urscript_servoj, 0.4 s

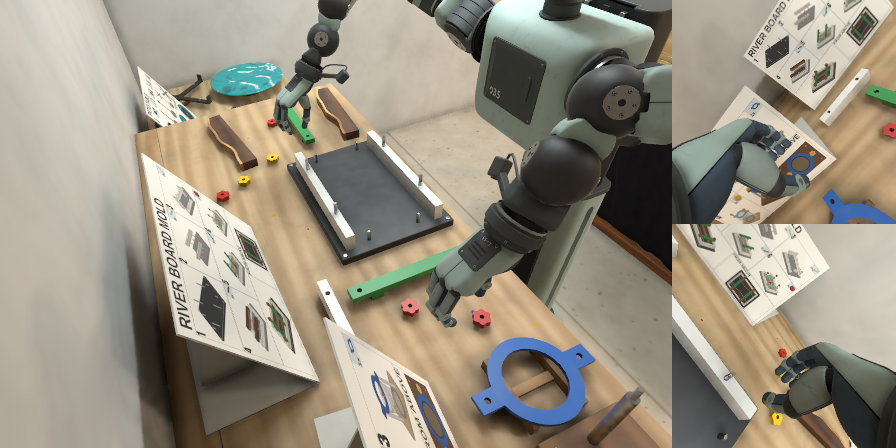R joints 141 55 38 119 46 9 -40, 500 -265 156, 0 1 -100, 99 13 1, 25, tips 13 20 104, 18 58 105, 3 58 105, -11 58 102. L joints 159 60 32 110 61 -10 -48, 472 353 227, -11 0 -99, -99 2 12, 41, tips 13 -12 105, 18 -66 106, 3 -66 105, -10 -66 102. Torso joints 742. Base. Camera 712 605 681, -23 -69 -69, -92 38 -7
servoj([2.4607, 0.9643, 0.6697, 2.0834, 0.8104, 0.1501, -0.6976]) # right
rq_move(175) # right
set_thumb([0.013, 0.020, 0.104]) # right
set_index([0.018, 0.058, 0.105]) # right
set_middle([0.003, 0.058, 0.105]) # right
set_ring([-0.011, 0.058, 0.102]) # right
servoj([2.7829, 1.0396, 0.5533, 1.9261, 1.0729, -0.1755, -0.8322]) # left
rq_move(126) # left
set_thumb([0.013, -0.012, 0.105]) # left
set_index([0.018, -0.066, 0.106]) # left
set_middle([0.003, -0.066, 0.105]) # left
set_ring([-0.010, -0.066, 0.102]) # left
set_torso([0.742])
set_base([0.000, 0.000, 0.0000])

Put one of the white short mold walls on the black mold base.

servoj([2.6096, 1.1963, 0.5733, 1.9324, 0.8783, 0.0194, -1.0290]) # right
set_thumb([0.013, 0.021, 0.104]) # right
set_index([0.018, 0.059, 0.105]) # right
servoj([2.7968, 1.1855, 0.4273, 1.7334, 1.1132, -0.2068, -1.1719]) # left
rq_move(133) # left
set_thumb([0.013, -0.013, 0.105]) # left
set_index([0.018, -0.065, 0.106]) # left
set_middle([0.003, -0.065, 0.105]) # left
set_ring([-0.010, -0.065, 0.102]) # left
set_base([0.000, 0.000, -0.0002])
